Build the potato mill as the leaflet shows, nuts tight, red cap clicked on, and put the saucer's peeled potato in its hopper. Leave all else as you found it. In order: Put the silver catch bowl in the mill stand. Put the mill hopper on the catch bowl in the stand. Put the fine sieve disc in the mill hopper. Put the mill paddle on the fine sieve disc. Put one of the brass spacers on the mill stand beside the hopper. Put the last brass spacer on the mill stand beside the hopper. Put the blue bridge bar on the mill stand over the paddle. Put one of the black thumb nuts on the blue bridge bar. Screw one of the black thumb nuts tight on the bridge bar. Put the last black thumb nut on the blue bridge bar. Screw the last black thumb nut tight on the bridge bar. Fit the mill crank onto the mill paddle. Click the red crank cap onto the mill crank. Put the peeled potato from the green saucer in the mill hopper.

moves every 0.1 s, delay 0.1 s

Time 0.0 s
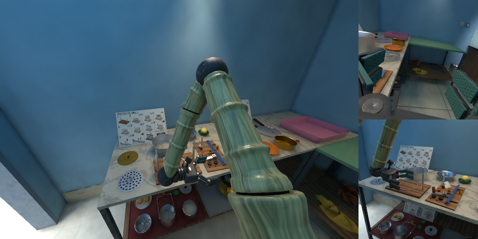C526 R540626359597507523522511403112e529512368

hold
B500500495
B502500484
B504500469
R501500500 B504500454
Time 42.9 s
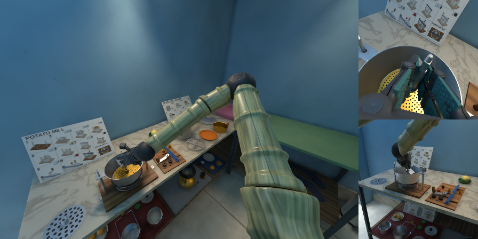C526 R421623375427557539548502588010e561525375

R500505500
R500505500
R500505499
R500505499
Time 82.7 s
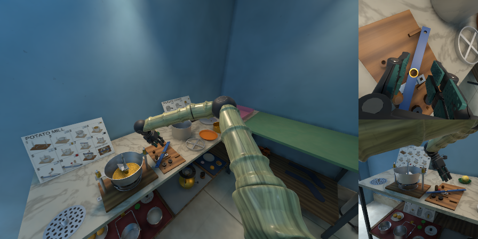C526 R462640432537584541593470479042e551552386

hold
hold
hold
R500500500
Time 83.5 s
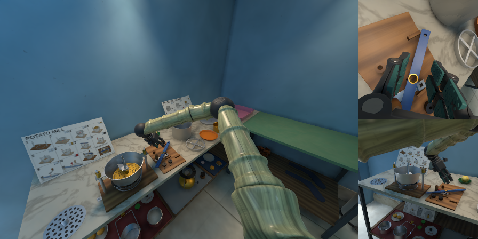C526 R463644433538582543593468479042e551553386

R501501500500500500496
R505510502
R508519504
R510525505
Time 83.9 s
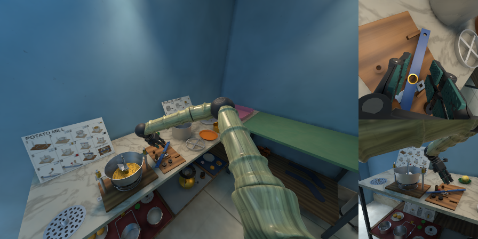C526 R464645434538582543592468479038e551554387

R510524505
R508518503
R505512501
R502506500
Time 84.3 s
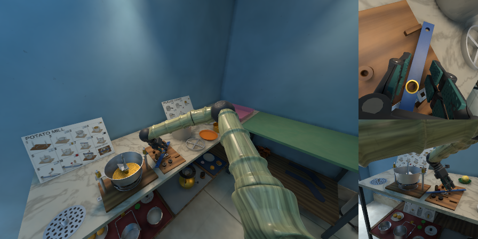C526 R468656436538582543592468479038e553558387

hold
hold
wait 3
R499499499
hold
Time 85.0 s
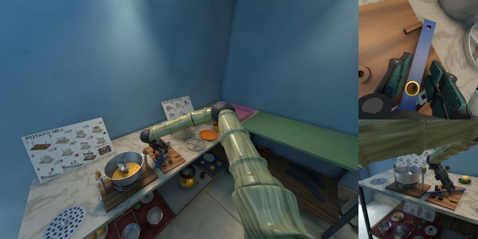C526 R469657436538582543593468479038e553559387

R499499499
hold
hold
R500499500500500500462
hold
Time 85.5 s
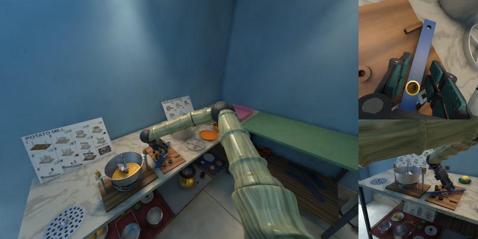C526 R469657436538582543593468479038e553559387

R500500499
hold
R500498499
R500487500
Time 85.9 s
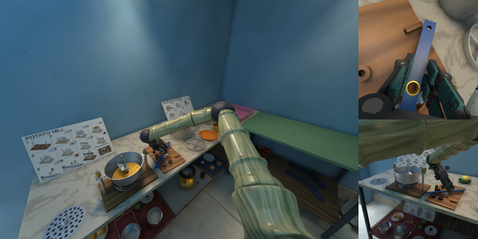C526 R469657435538582543593468479025e553559387

R499473500
R498456497e510481495
R495445494500497501500e513476493
R492444490500487502500e521475491
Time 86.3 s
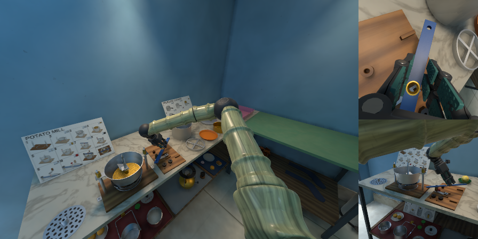C526 R468643435537582544593469480025e555554386

R489449486500476503500
R487457484500470504500
R486465483500468504500
R484470481499467504500
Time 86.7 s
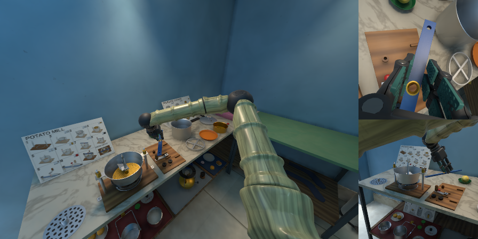C526 R463622429514583554595474515025e567544382

R482471479498467504500
R480473476498467504500
R479475474497466504500e526504493
R478478472497466504500e522508495
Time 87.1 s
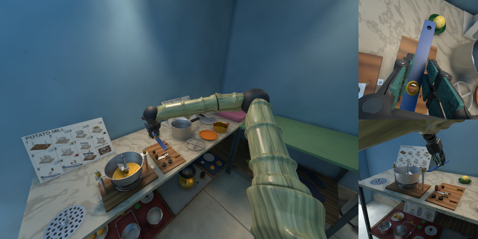C526 R455610419482584551577480560025e581541378

R478481472496467503500e516507497
R477485471496466503500e509508499
R476487470496466502500e504508501
R476491469495467502500e498510504
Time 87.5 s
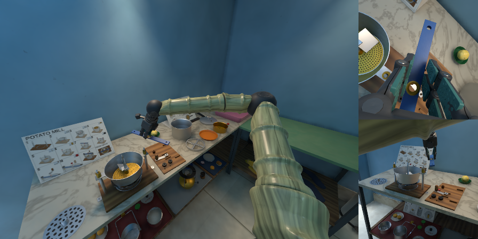C526 R445602406458585531538486591025e588544376

R476495469495467501500e491512507
R476499469495467500500
R476502468495467500500
R475505467496466500500
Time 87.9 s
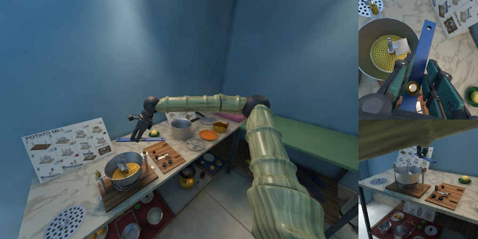C526 R435600393449586501489492599025e585548378

R475509466496466499500
R473512464496469498500
R472514462496473498500
R476512467498482499500
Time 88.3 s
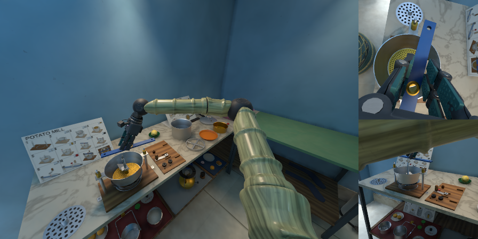C526 R424604377457586473444498583025e571554384

R483508477499492499500
R492504488
hold
hold
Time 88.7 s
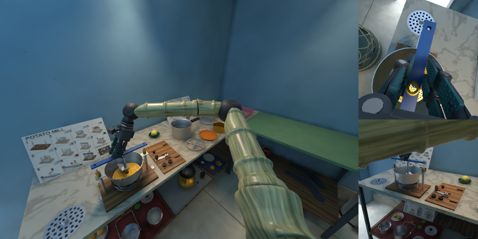C526 R418607369462586466434500575025e560556386

hold
hold
R498500500
R496501501500499499500
R495502502
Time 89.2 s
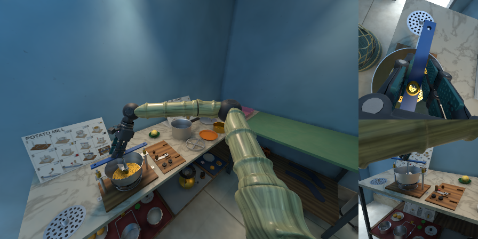C526 R418607369461586466434500575025e559556386

R495502502499500499500
R498503501
R499504500
R500505499
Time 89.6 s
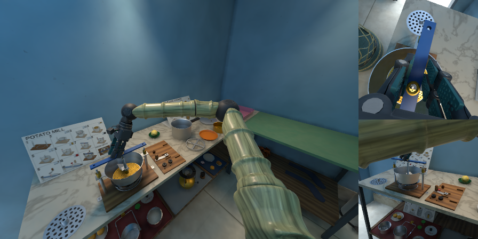C526 R416609370463586465434502575025e557556387

R500505499
R501505498
R502505498
R502504498
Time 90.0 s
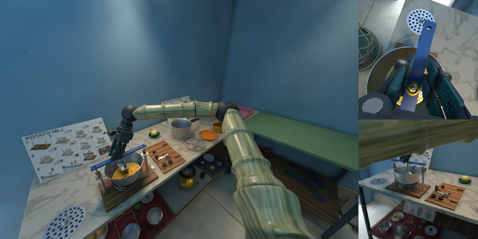C526 R416611370463586465434502575025e557557387

R501504499
R500505500
R500505500
R500505500
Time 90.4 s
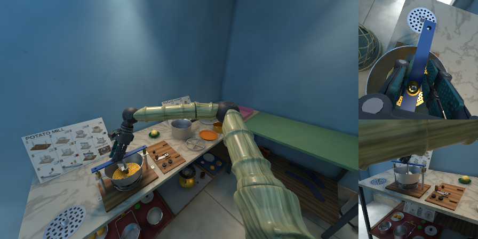C526 R417613369463586465434502575025e558558387

R500505500
R500505499
R500505499
R500505500
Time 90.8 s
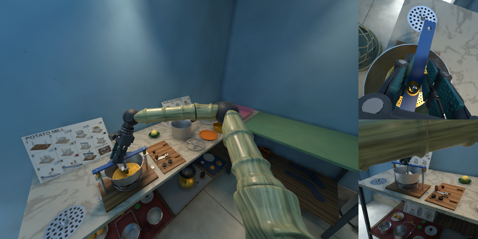C526 R417616369463586465434502575025e558559387

R500504500
R500505499
hold
hold
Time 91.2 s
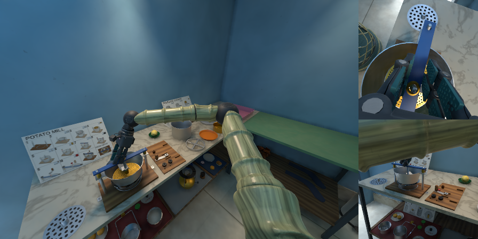C526 R417618369463586465434502575025e558560387

R499502500500500500523
hold
hold
hold
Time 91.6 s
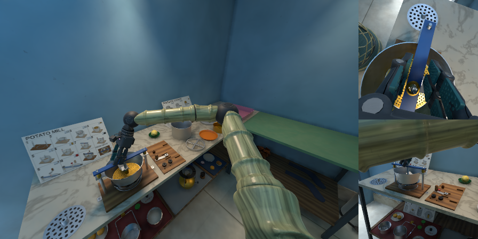C526 R417619370463586465434502575042e557561387

R500499499
R502490501
R504477503
R511469507501501499500
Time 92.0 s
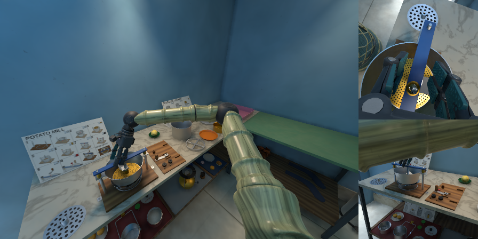C526 R417617370463586465434502575049e558560387

R519469513502502498500
R532478519504505495500
R543489526506509492500e533487491
R550497529507512490500e536491490
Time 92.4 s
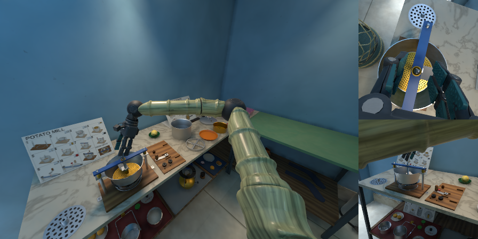C526 R426605375465588470437501578049e566554385

R552504530507513489500
R552511530507513488500
R550517529506513488500
R548524527506513487500
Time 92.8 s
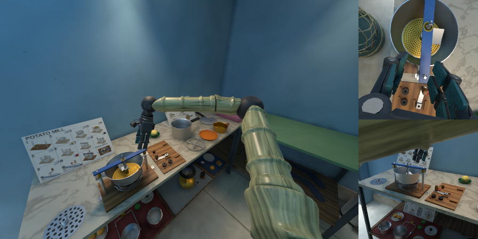C526 R449607388474595485453501588049e582550380

R545531525506513486500
R537540521505513486500
R529548517504513487500e499510503
R518554511503509490500e494514506
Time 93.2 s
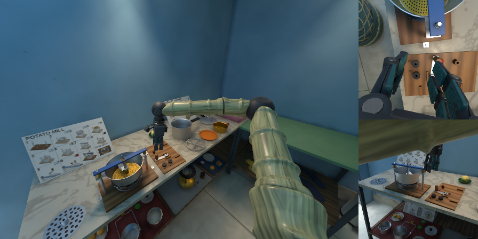C526 R468620399491599496472501596049e589551378

R509555505502505494500e491516507
R503546501
R500532499
R500516499
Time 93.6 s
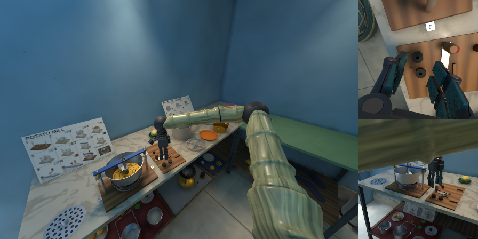C526 R473642402500600499481501598049e587557380

R500506499
hold
hold
R500511499
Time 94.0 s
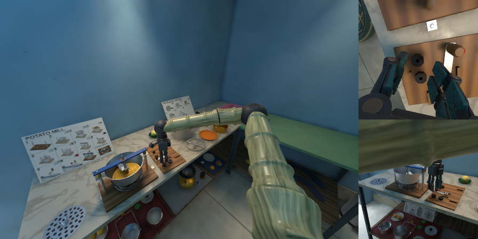C526 R473647402500600499481501598049e587559380

R500523499
R500529499499500500500
R500528499
R500522499
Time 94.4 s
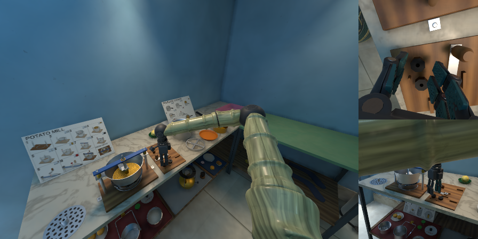C526 R473655402501600498481502598049e585562381

R500514499
R500506499
hold
hold
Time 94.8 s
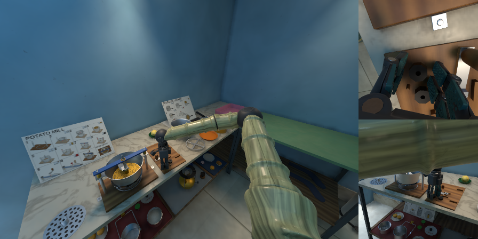C526 R474662402501600498481502598049e584564382

R499499500500500501460
R499500500500500501460
R500500500500500500460
R500500499500500499467
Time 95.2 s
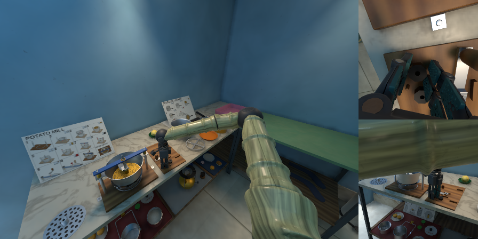C526 R473662402500600498481502598027e584564382

hold
hold
R500493500
R500482500e505498498
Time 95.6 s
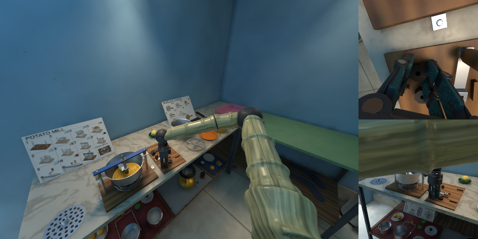C526 R474662402500600498481502598026e584564382

R500466499e507491496
R500453499
R499444499
R497440498500498500500
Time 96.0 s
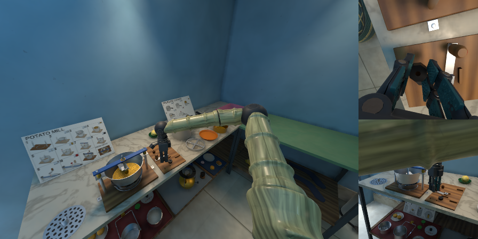C526 R473645402500600499481501598026e587560380

R493441496500491500500
R487444493500481499500e493481498
R480449488500474499500
R473455484499470500500
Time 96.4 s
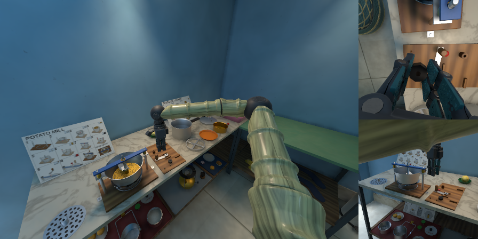C526 R470620400500600499462501592026e587550378

R467461480499468500500
R461467476500468500500
R456472474500469500500
R453477472500469500500e456490506
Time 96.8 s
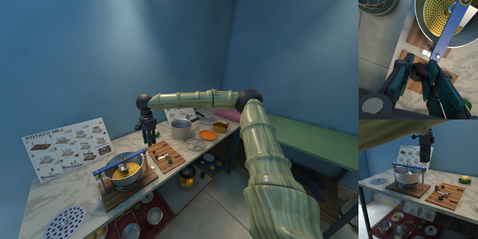C526 R454604390500600499423501564026e575542379

R452485470500468501500
R452493470500468501500
R452500471500469501500
R452507471500469500500
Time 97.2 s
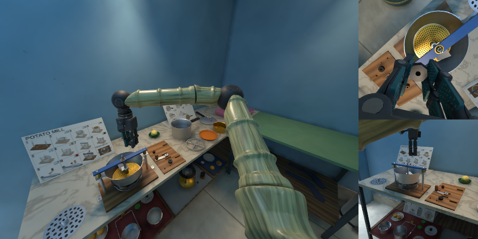C526 R433598378500600499402501520026e555538382

R452514471500468500500
R452520471500468501500
R453524471500472502500e452517501
R455524473500478502500e454517499
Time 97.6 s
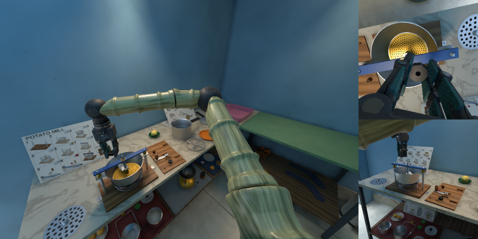C526 R412605365501600499404501472026e532540382

R463520478500486501500e461512497
R474514483501493501500e472508497
R485508490e484505498
R494504496500500501500e494502499
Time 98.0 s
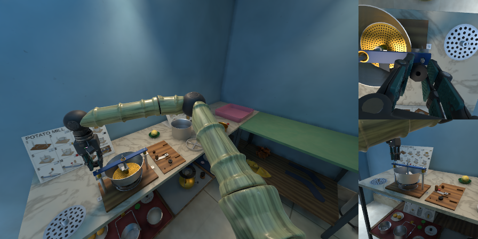C526 R398613356500600500411500454026e515546381

hold
hold
hold
hold
hold
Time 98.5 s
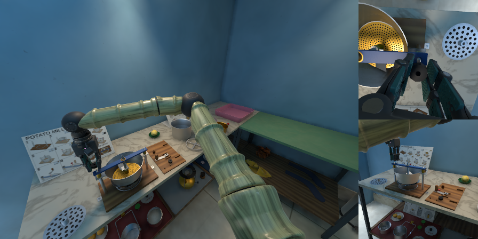C526 R397613356500600499411499455026e513546381

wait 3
R501500498
R503501496500500499500
R503502495
R502502495
R502502496
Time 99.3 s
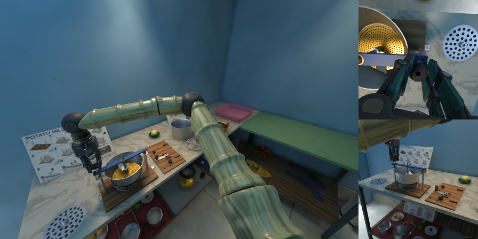C526 R398613354501600499411500455026e513546381

R502502496
R502504498
R501505499
R500505500
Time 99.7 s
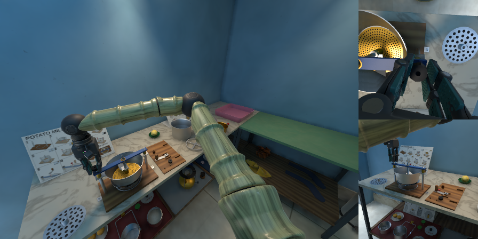C526 R399615353501600499411500455026e514546381

R499505500
R499507499
R500506499
R500505499500500500500
